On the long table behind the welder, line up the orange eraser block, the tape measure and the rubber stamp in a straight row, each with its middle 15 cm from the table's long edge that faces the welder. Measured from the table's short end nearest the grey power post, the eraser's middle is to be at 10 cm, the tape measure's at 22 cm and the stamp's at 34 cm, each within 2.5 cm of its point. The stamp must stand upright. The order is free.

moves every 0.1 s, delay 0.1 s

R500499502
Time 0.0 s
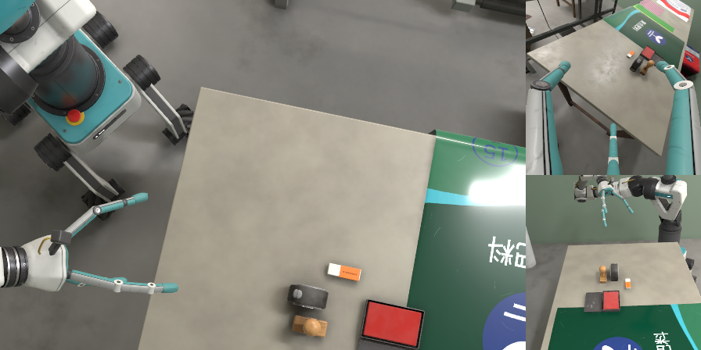C579 R454780271578562511505512401175t500404700i583548700m417548700e331789241

R505500499499499500500t500503500i498499500m502499500
R512501495497496500500t500513504i484491505m516491505
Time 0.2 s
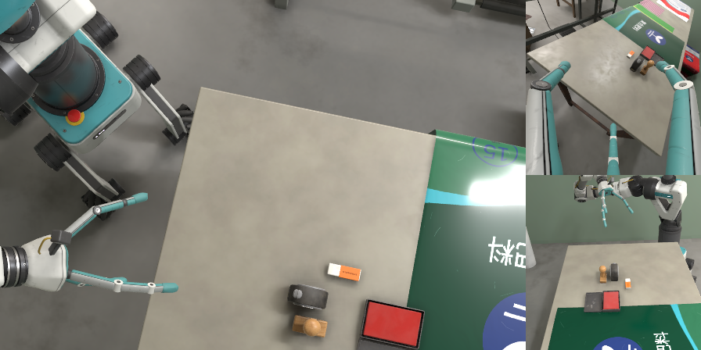C579 R454780271578562511505512401175t500404700i583548700m417548700e331789241

R522503490495494499500t500502500i498499500m502499500
R529506486493491499500t500503499i498499499m502499499
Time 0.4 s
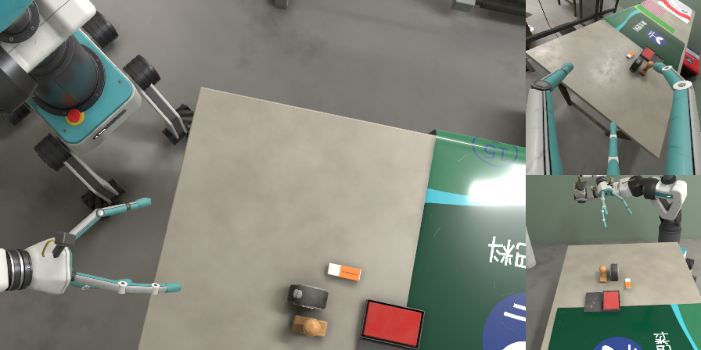C579 R456780269578562512507510401161t500412702i575543702m425543702e333790241

R533507484492490499500t500505498i499499497m501499497
R535507483491489499500t500510499i493496499m507496499
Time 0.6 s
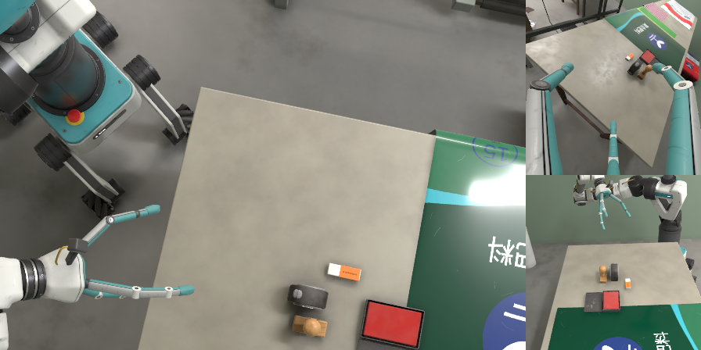C579 R461782266577562514513506401165t500411700i577544700m423544700e338792239

R536507483491490499500t500511499i491495499m509495499
R535507483491490498500t500504500i497498500m503498500
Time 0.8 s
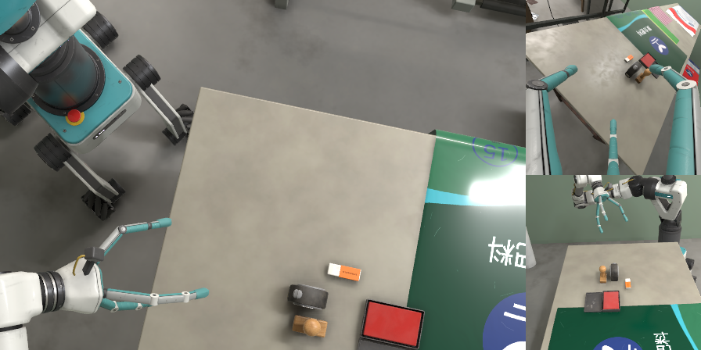C579 R467783263577562516520501402151t500419700i571541700m429541700e345795238

R535508482491490499500t500515502i480489502m520489502
R535507482491489499500t500503500i498499500m502499500
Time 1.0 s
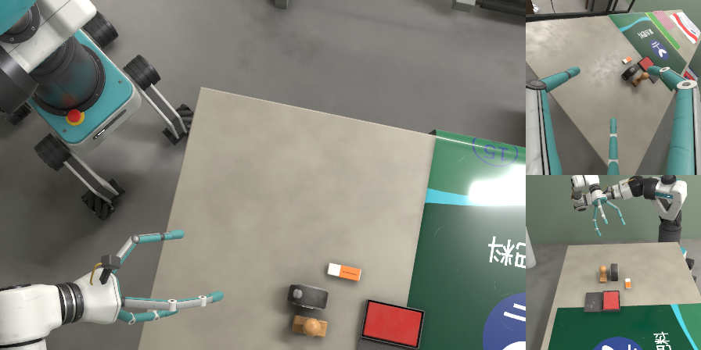C579 R474785260576563518526496404143t500422700i568539700m432539700e351796237

R536507482491489499500t500507499i496498499m504498499
R536507483491490498500t500507498i498499498m502499498
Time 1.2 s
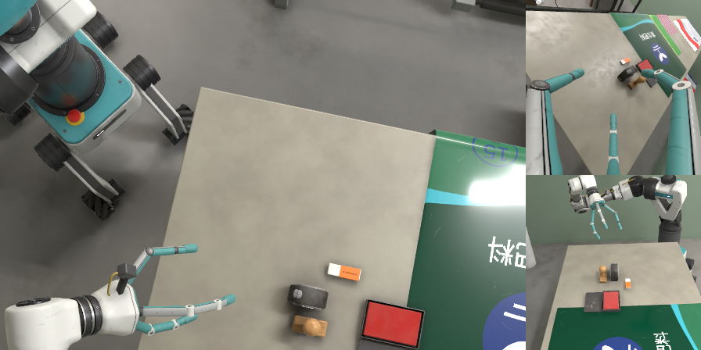C579 R480786256575563520533490406127t500429700i560535701m440535701e357797236

R535507483491490498500t500511500i492495499m508495499
R535507483491490498500t500513500i490494500m510494500
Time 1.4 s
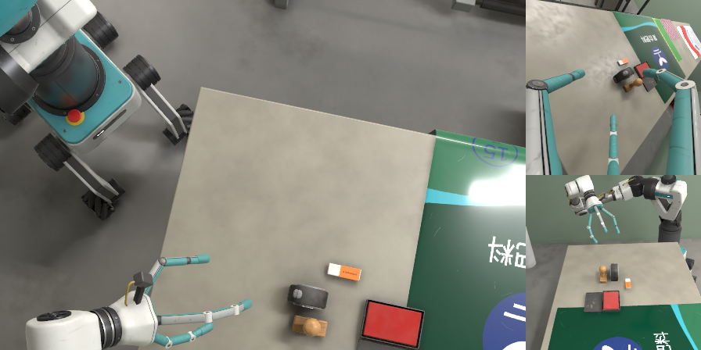C579 R486788253574564521539485409120t500435699i558534699m442534699e363798236

R535507483491490499500t500513500i489494500m511494500
R535507482491490499500t500512500i489494500m511494500
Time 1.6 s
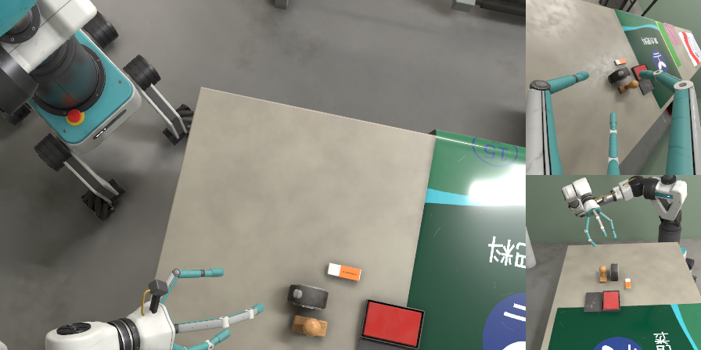C579 R492790250573564523545480413105t500443699i552530699m448530699e369798236

R535507482491490499500t500512500i489494500m511494500
R535507482491490498500t500505500i490494500m510494500
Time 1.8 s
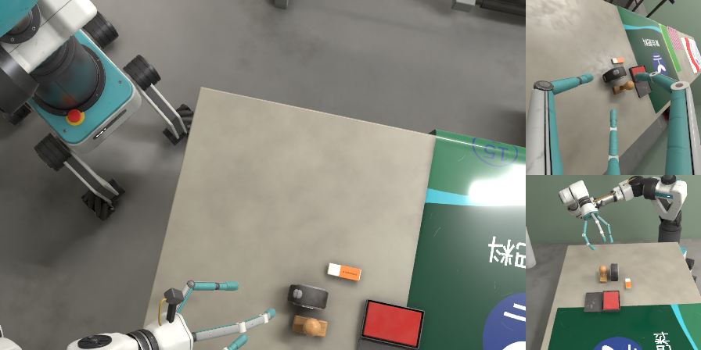C579 R498791246572565524550476417089t500451699i545526699m455526699e375798236

R535507483491490498500t500508500i490494500m510494500
R534506483492490498500i491495500m509495500
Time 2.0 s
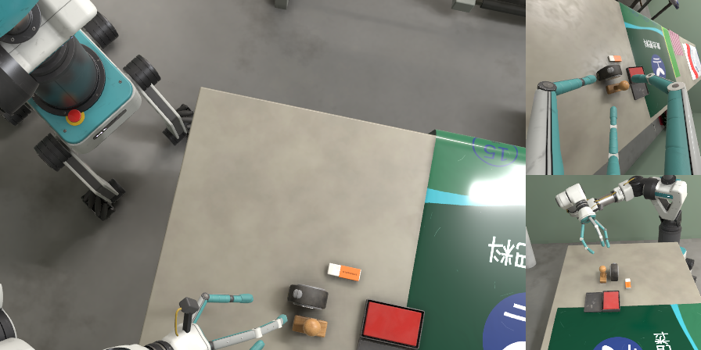C579 R505793243571566525555471422076t500455699i538522699m462522699e381797236

R530506486493491499500t500510500i496497500m504497500
R524505489494493499500t500505500i496497500m504497500
